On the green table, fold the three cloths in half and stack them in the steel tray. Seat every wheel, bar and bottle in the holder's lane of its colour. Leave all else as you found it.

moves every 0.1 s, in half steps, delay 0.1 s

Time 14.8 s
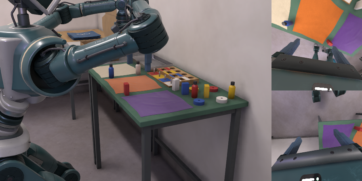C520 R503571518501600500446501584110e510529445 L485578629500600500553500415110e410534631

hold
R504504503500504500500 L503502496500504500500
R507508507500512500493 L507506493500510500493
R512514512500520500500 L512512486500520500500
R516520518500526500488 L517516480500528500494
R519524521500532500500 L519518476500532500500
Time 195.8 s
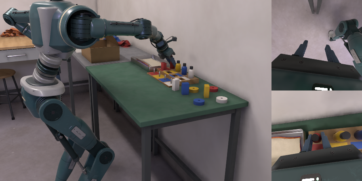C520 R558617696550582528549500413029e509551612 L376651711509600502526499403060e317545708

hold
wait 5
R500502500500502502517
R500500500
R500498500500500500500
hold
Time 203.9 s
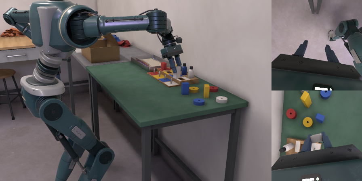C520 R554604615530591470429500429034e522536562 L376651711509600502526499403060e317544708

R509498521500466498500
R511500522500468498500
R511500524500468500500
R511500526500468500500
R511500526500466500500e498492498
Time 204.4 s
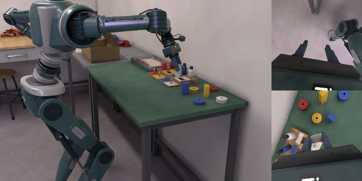C520 R556604621538591481455500411034e522536562 L376651711509600502526499403060e317544708

R509498523500466500500
R509498523500468500500
R509498525502468500500
R509500525502466500500
R509500523500466498500
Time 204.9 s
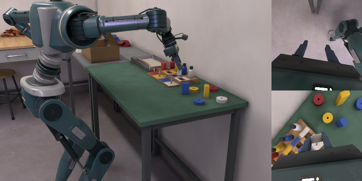C520 R559603627542591492481500402034e522535562 L376651711509600502526499403060e317545708

R509500523500466498500
R509500523500466500500
R509500523500468500500
R507500521500468500500
R505502521500468500500
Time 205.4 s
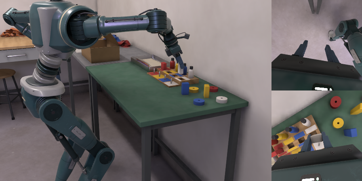C520 R561604634542590506513500401034e522536561 L376651711509600502526499403060e317545708

R507508521502472500500
R509516523502476500500e502504512
R508526517500486500500
R505530509
R502522502
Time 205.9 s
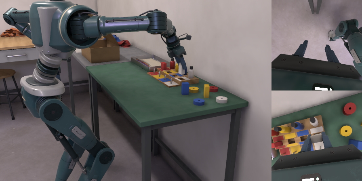C520 R563607640539591517539500408034e522537563 L376651711509600501526499403060e317544708

hold
hold
hold
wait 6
R500506502
R499512504
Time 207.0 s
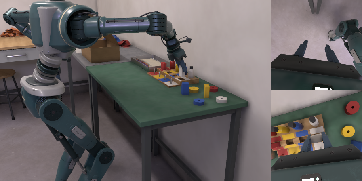C520 R564610641539591516539500408034e522539564 L376651711509600502526499403060e317544708

R498514502
R498510500
R500508500
R500506500
R500506500
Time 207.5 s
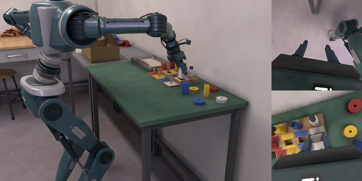C520 R563613641539591516539500408034e522540564 L376651711509600502526499403060e317544708

R500504500
R500502500
hold
hold
R500506500
R500514500
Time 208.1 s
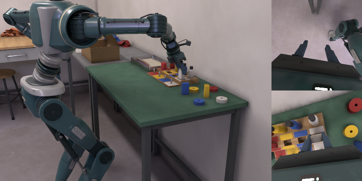C520 R563614641539591516539500408034e522541565 L376651711509600502526499403060e317544708

R500516500
R500514500
R500512500
R500510500
R500506500
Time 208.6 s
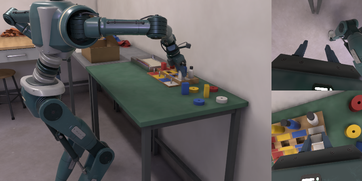C520 R563617641539591516538500408034e522542565 L376651711509600502526499403060e317544708

hold
R498502500
hold
hold
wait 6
R500502500500500500514
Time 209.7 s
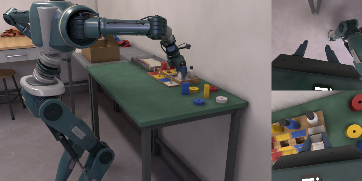C520 R563618641539590516539500408034e522543565 L376651711509600502526499403060e317544708

R500500500
hold
hold
hold
hold
hold
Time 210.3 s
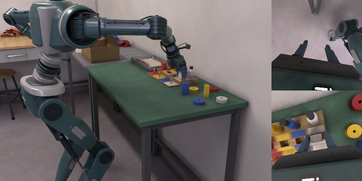C520 R563618641539590516539500408048e522543565 L376651711509600502526499403060e317544708

R496482497
R491464495500498500500
R488448486500496500500
R487446476500492500500
R491460475500482500500
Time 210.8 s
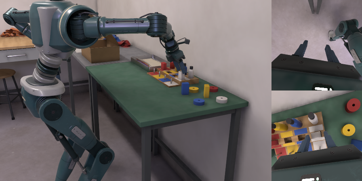C520 R562611640539590517540500408048e522540562 L376651711509600501526499403060e317544708

R495482477500472500503
R499494476500468502500
R500498472500466500500e490494458
R502498468500466500500
R502500468500468500500
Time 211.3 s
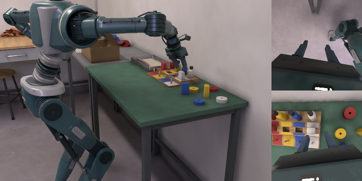C520 R560606632533590527564500423051e520537550 L376651711509600502526499403060e317544708

R502500468500468500500
R500502468500466500500
R501502466500466500500
R501502466500466500503
R500500468500466500500
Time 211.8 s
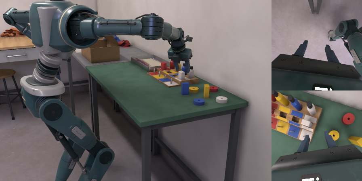C520 R560606623523591536584500446052e516539539 L376651711509600502526499403060e317544708

R500500468500468500500
R501500466498468500500
R501500466498466500500
R501500466500466500500
R498502467500466500500
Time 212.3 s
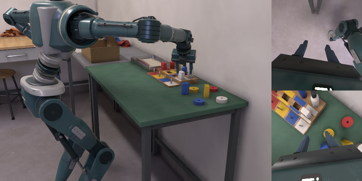C520 R560606614510591541597500475054e513540533 L376651711509600502526499403060e317544708

R501502466500468500500
R499502465500466500503
R499500465500466498500
R501500466500468500500
R500500472500474500500
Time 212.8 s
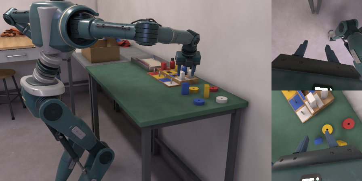C520 R560606605499591542600500503057e511542529 L376651711509600502526499403060e317544708

R501500482500480500500
R499500490
hold
hold
hold
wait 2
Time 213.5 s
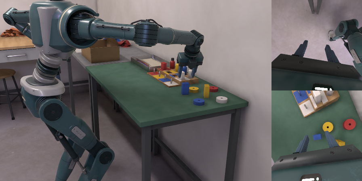C520 R560606601493591542599500517057e511543529 L376651711509600502526499403060e317544708

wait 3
R498518498500502500495
R496534497500506498500e502502498
R497542495498506500496
R498540498500504500500
R498540500500502500500
